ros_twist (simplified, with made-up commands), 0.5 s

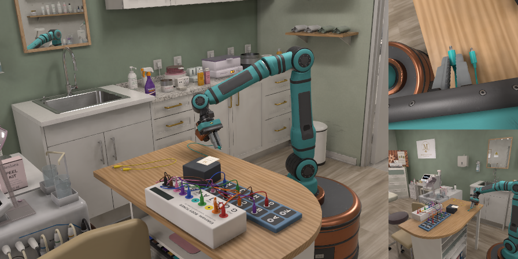R 567 -155 63, 12 58 -80, 98 -21 -1, 12. Base. Camera 1858 1048 740, -65 -69 -32, -71 70 -6

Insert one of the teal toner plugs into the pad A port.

twist: {linear: {x: 0.000, y: 0.005, z: 0.015}, angular: {x: -0.01, y: 0.00, z: 0.01}}
gripper: {position: 0.000}
cmd_vel: {linear: {x: 0.000, y: 0.000}, angular: {z: 0.000}}
